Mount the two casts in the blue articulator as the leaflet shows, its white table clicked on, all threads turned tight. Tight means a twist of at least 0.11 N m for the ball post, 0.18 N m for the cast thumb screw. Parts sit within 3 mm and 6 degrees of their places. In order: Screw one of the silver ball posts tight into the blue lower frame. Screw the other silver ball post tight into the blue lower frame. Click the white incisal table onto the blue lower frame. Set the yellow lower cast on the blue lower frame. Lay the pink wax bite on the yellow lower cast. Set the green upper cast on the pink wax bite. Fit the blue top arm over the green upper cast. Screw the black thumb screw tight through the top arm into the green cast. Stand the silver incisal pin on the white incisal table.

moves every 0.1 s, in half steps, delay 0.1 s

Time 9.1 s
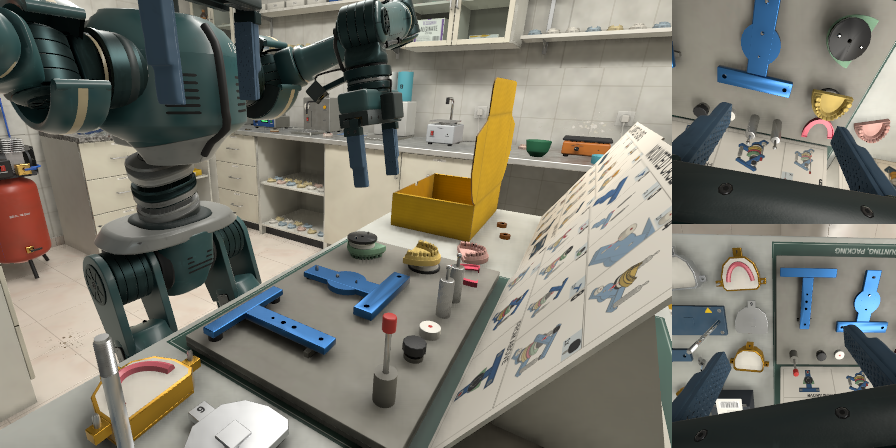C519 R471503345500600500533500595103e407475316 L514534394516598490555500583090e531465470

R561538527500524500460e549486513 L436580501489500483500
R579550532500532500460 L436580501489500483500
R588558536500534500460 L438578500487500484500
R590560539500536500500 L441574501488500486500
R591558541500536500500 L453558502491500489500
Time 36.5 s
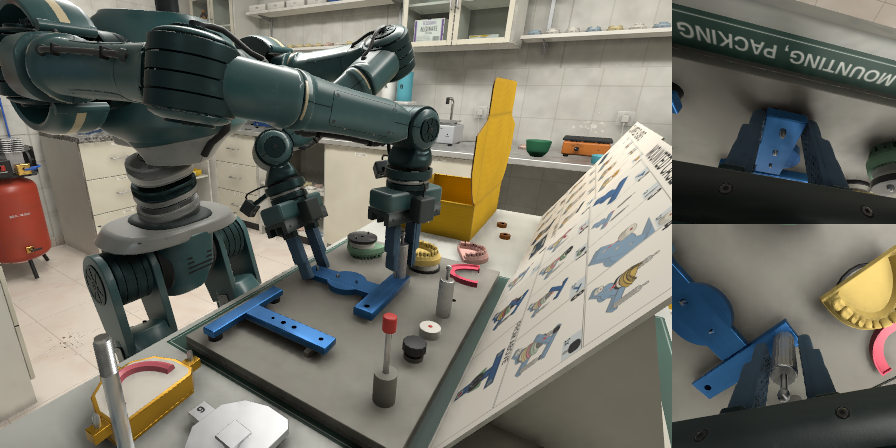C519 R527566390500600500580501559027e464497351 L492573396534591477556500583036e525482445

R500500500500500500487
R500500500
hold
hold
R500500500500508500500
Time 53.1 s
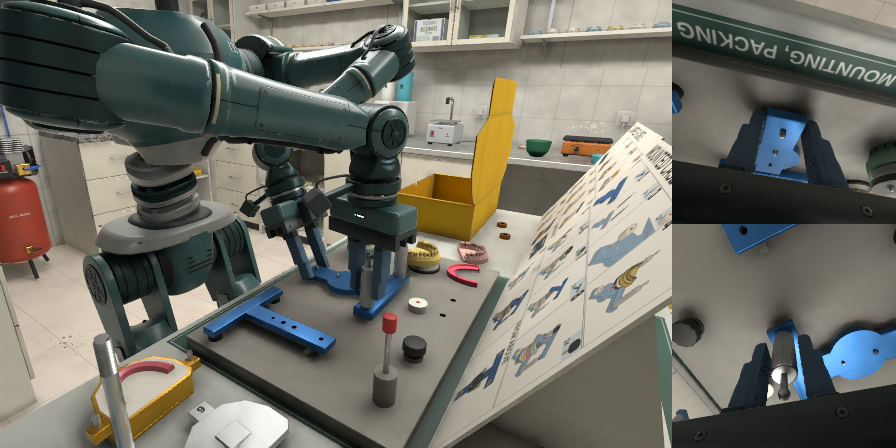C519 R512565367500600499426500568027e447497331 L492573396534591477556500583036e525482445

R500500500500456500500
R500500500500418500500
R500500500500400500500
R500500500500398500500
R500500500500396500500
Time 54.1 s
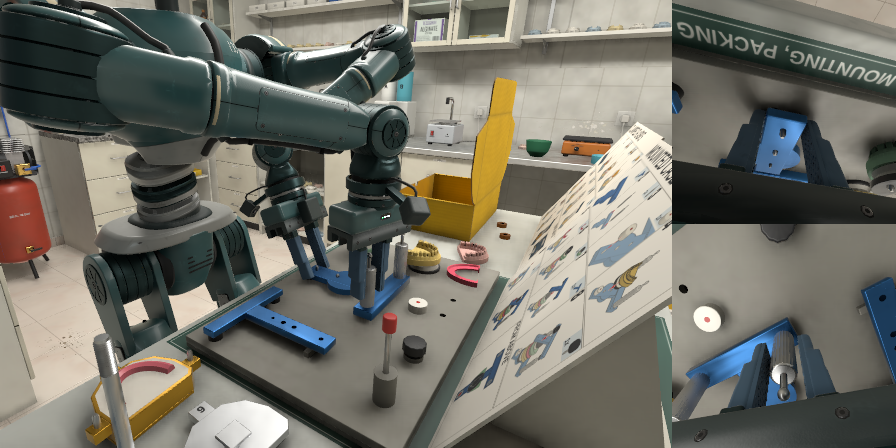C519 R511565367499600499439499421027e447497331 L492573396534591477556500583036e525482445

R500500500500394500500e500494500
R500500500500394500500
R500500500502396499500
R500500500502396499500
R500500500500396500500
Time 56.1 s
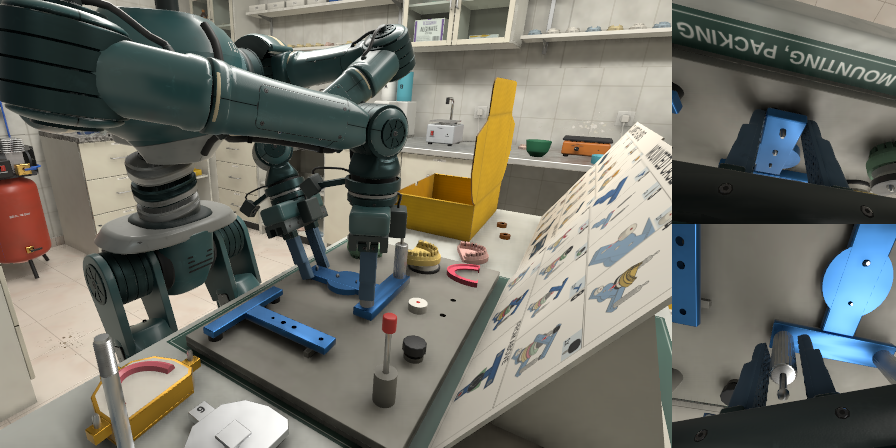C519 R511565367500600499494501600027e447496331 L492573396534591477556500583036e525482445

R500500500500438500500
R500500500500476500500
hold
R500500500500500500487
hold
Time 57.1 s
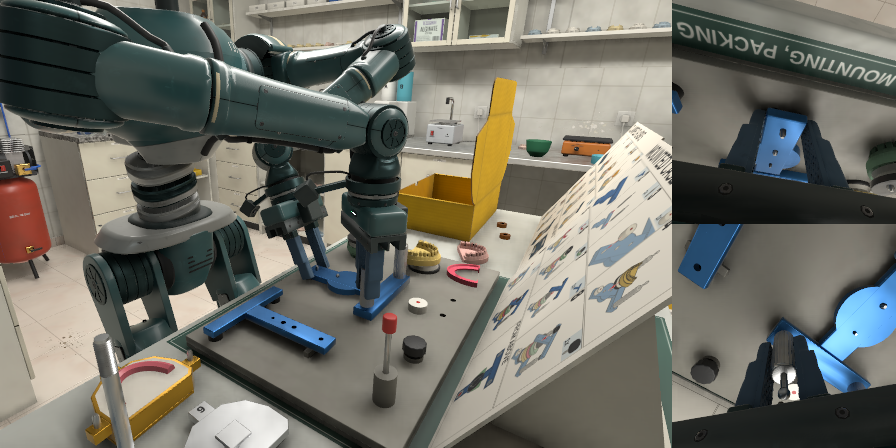C519 R512565367500600499479501598019e447496331 L492573396534591477556500583036e525482445

R500500500500600500500
R500500500500604500500
R500500500500606500500
R500500500500606500500
R500500500500604500500
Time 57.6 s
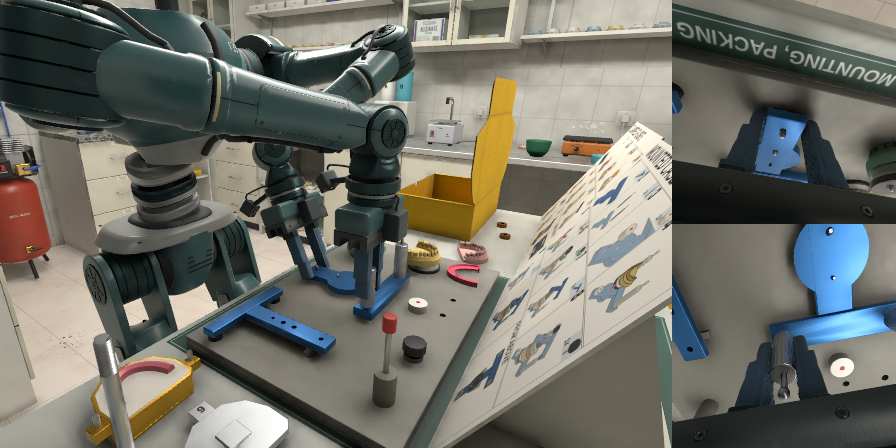C519 R512565367500600499560501580019e447496331 L492573396534591477556500583036e525482445

R500500500500604500500
R500500500500604500500e504496502
R500500500500606500500
R500500500500606500500
R500500500502606499500
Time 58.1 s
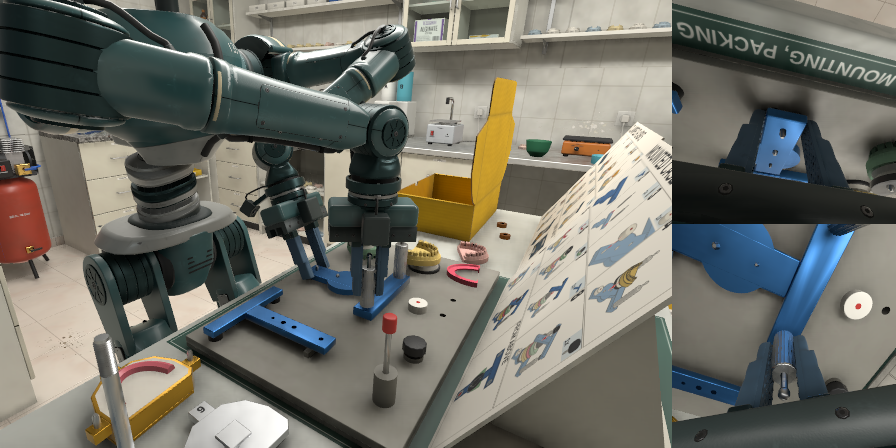C519 R511565367500600499600500497019e447496331 L492573396534591477556500583036e525482445

R500500500502604499500
R500500500500604500500
R500500500500604500500
R500500500500604500500
R500500500500604500500e500498500
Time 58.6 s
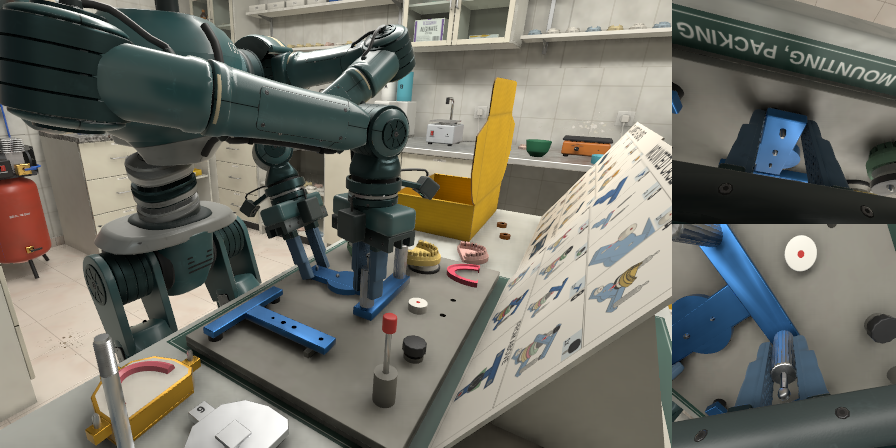C519 R511565367499600499546500411019e447497331 L492573396534591477556500583036e525482445

R500500500500606500500
R500500500500604500500
R500500500500604500500
R500500500500604500500
R500500500500604500500
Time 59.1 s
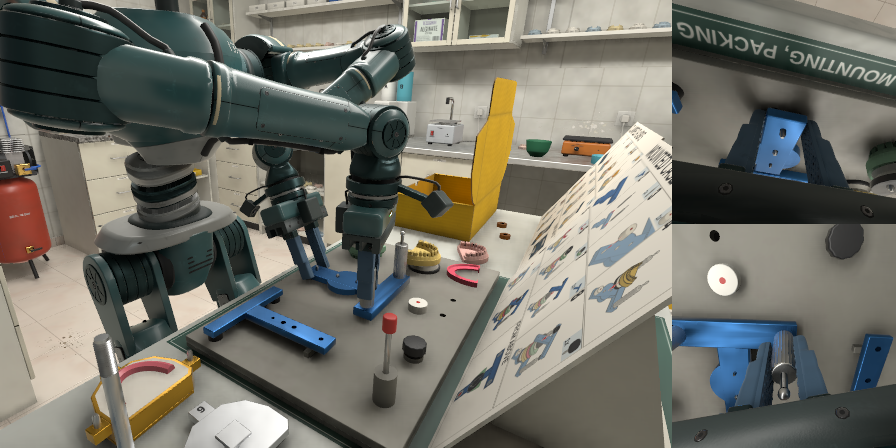C519 R511565367499600499462499408019e447497331 L492573396534591477556500583036e525482445

R500500500500606500500e500494500
R500500500500604500500
R500500500500606500500
R500500500500604500500
R500500500500604500500
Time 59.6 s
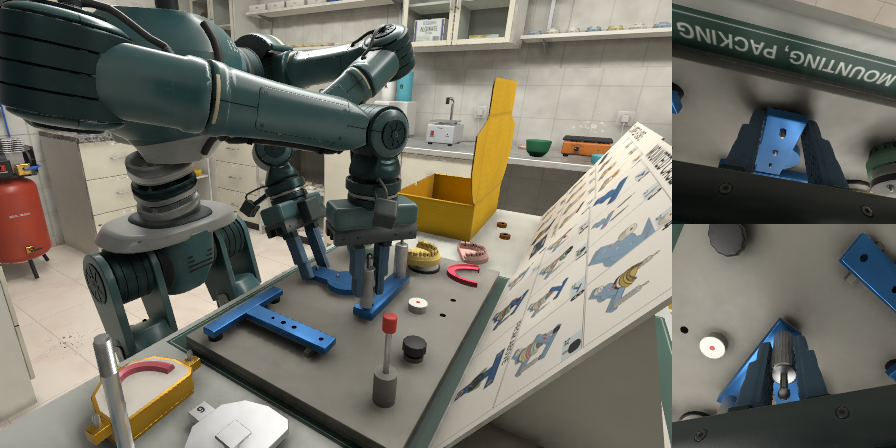C519 R511565367500600500401500489019e447497331 L492573396534591477556500583036e525482445

R500500500500604500500
R500500500500606500500
R500502500500598500500
R500500500500562500500
hold
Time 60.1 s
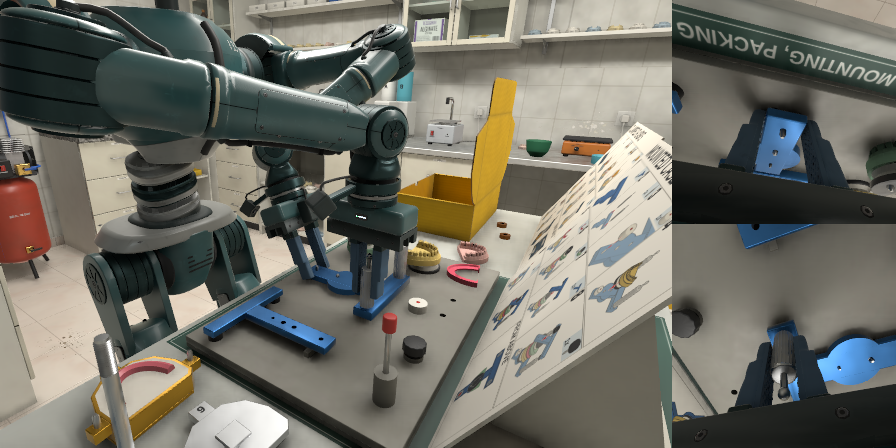C519 R512566367500600500423500564019e447497331 L492573396534591477556500583036e525482445

hold
R500500500500500500500
R500500500500500500510
R500500500500500500508
hold
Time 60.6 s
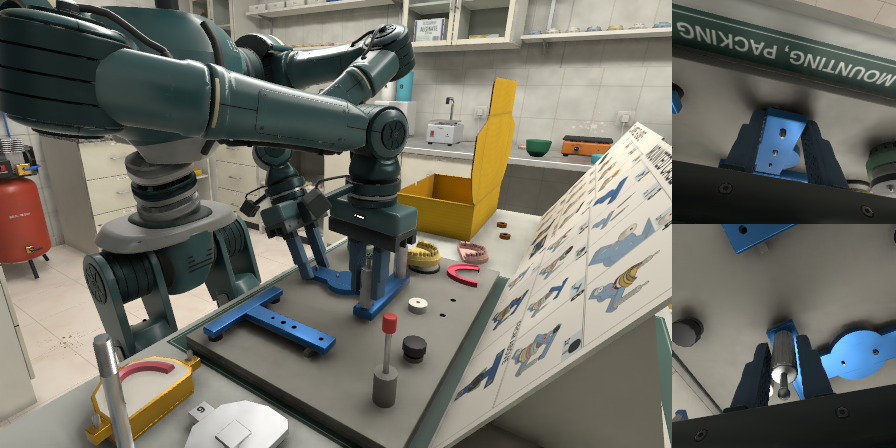C519 R512565367500600500426500568028e447498331 L492573396534591477556500583036e525482445

hold
R500500500500492500500
R500500500500458500500
R500500500500420500500
R500500500500400500500
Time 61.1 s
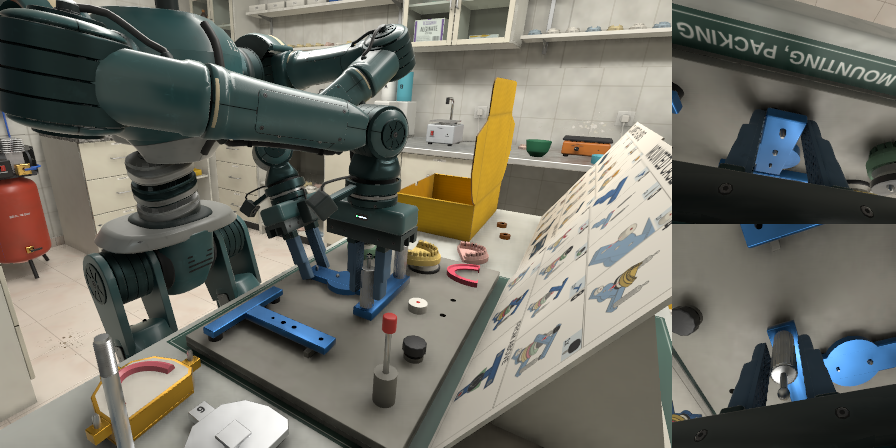C519 R512566367500600500414500551027e447498331 L492573396534591477556500583036e525482445

R500500500500396500500e504494502
R500500500500394500500
R500500500500394500500
R500502500500396500500
R500500500499396498500
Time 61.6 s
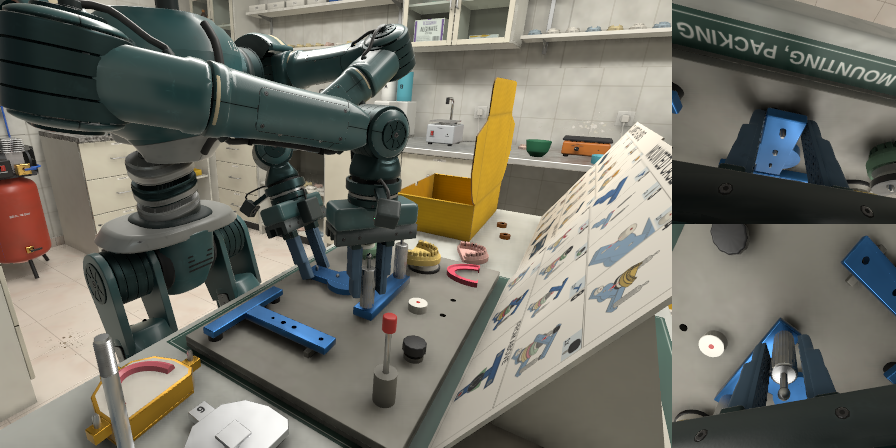C519 R511566367499600500414499449027e447497331 L492573396534591477556500583036e525482445

R500500500499396498500
R500500500500396500500
R500500500500396500500
R500500500500396500500
R500500500500396500500
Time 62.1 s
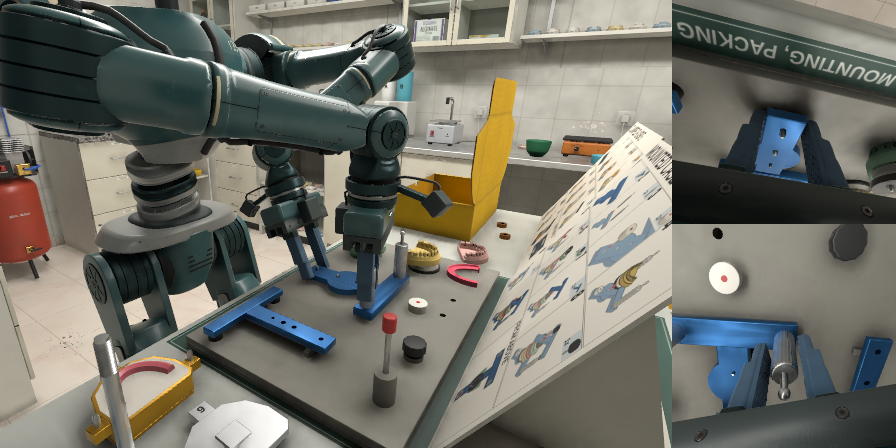C519 R511566367500600499492499400027e447497331 L492573396534591477556500583036e525482445

R500500500500396500500
R500500500500396500500
R500500500500396500500e503490501
R500500500500394500500
R500498500500394500500
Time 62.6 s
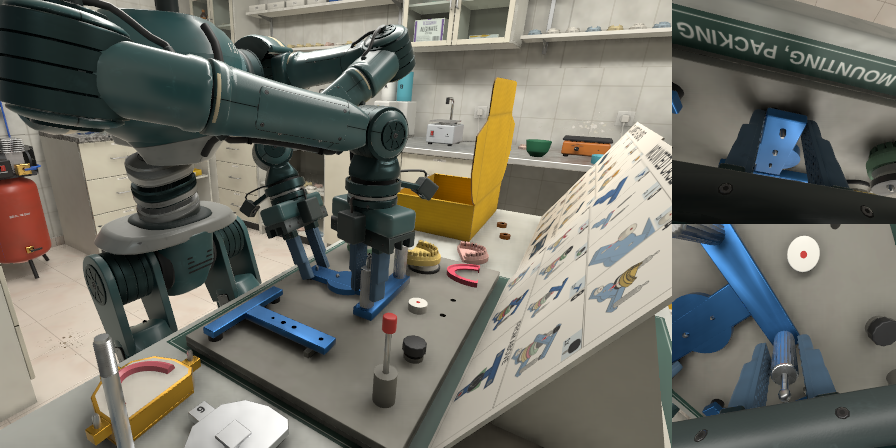C519 R511566367500600499571500430027e447496331 L492573396534591477556500583036e525482445

R502498499500396500500
R500502500500396500500
R500500500500396500500
R500500500500396500500
R500500500500396500500
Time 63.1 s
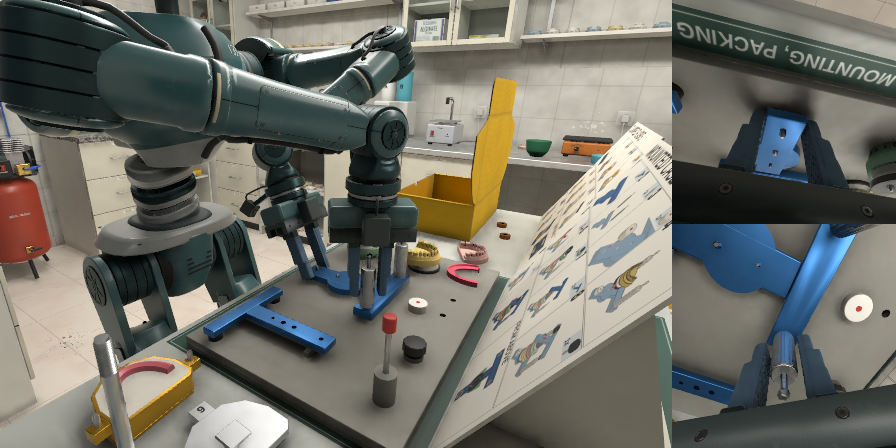C519 R512566367500600499598500518027e447496331 L492573396534591477556500583036e525482445

R500500500500396500500
R500500500500394500500e500492500
R500500500500396500500
R500500500500396500500
R500500500500396500500
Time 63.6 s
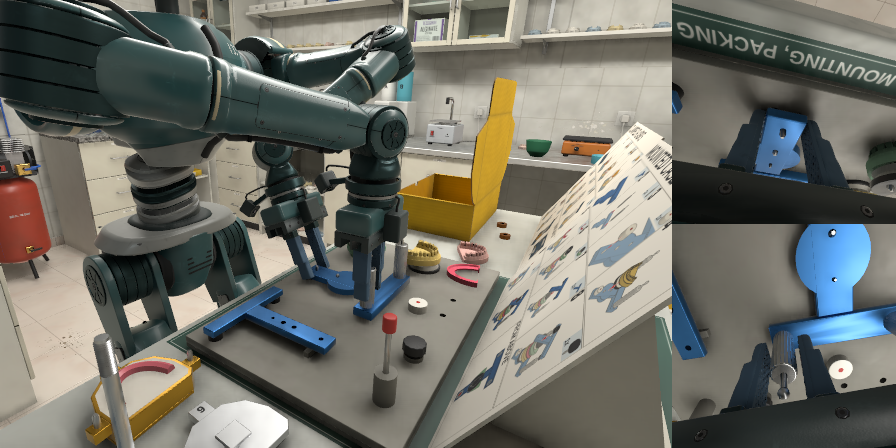C519 R511566367500600500532500595027e447496331 L492573396534591477556500583036e525482445

R500500500500396500500
R500500500500402500500
R500500500498438501500
hold
R500500500500496500500
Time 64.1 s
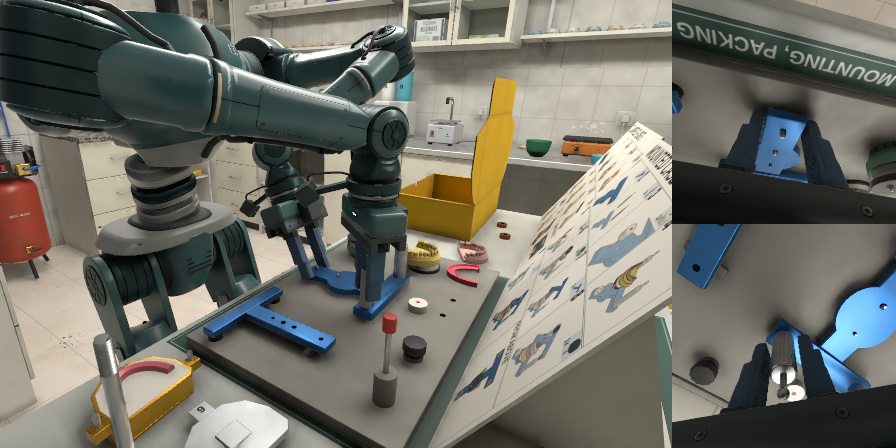C519 R511566367499600499467501594027e447496331 L492573396534591477556500583036e525482445

R500500500500500500487
R500500500
hold
hold
R500500500500508500500
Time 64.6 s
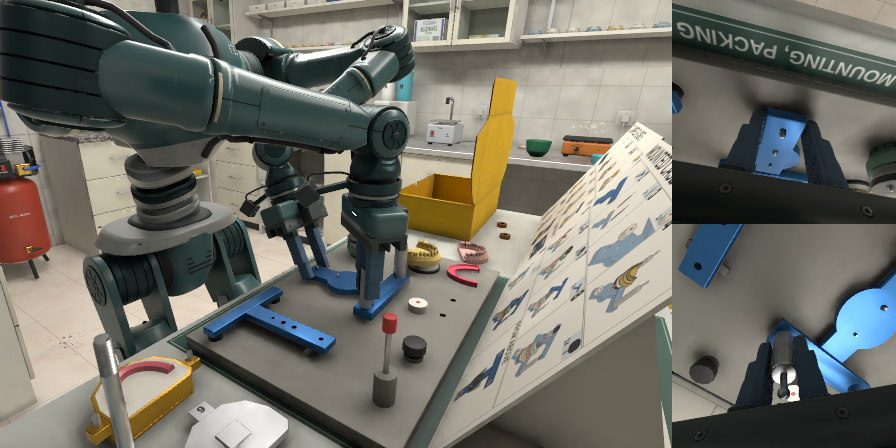C519 R512566367499600499467501594019e447496331 L492573396534591477556500583036e525482445

R500500500500542500493
R500500500500580500504
R500500500500600500500
R500500500500604500500
R500500500500606500500
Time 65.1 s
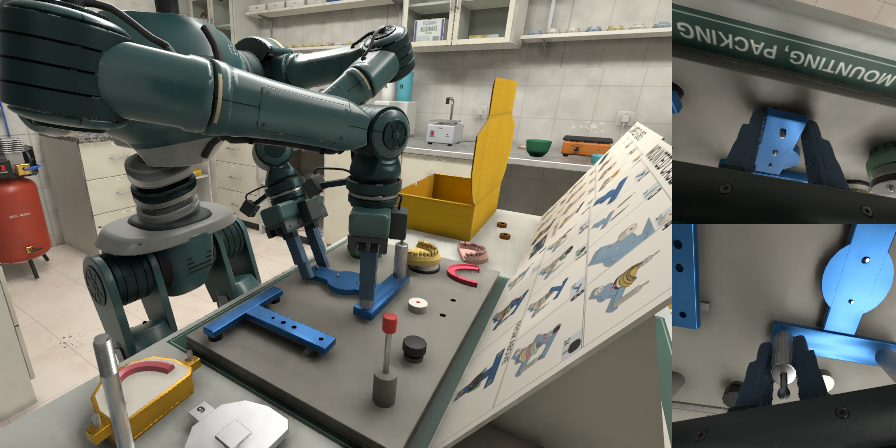C519 R512566367499600499534501594019e447496331 L492573396534591477556500583036e525482445

R500500500500606500500e500494500
R500500500500606500500
R500500500500604500500
R500500500499604498500
R500500500500604500500
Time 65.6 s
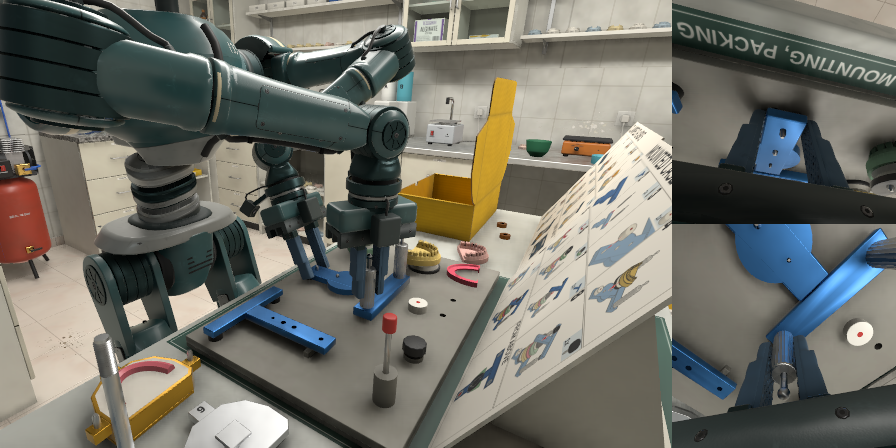C519 R511566367500600499597501525019e447496331 L492573396534591477556500583036e525482445

R500500500500604500500
R500500500500606500500
R500500500500606500500
R500500500500604500500
R500500500500604500500
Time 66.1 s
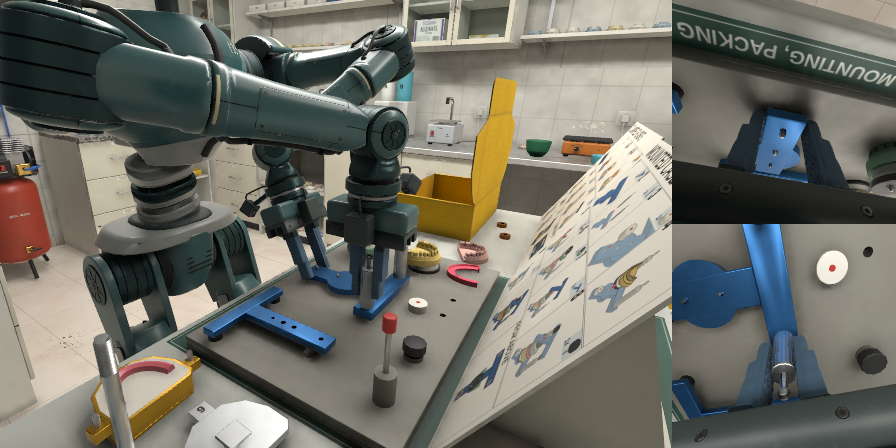C519 R511566367500600500582500442019e447497331 L492573396534591477556500583036e525482445

R500500500500606500500
R500500500500604500500e504494502
R500500500500604500500
R500500500500604500500
R500500500500604500500
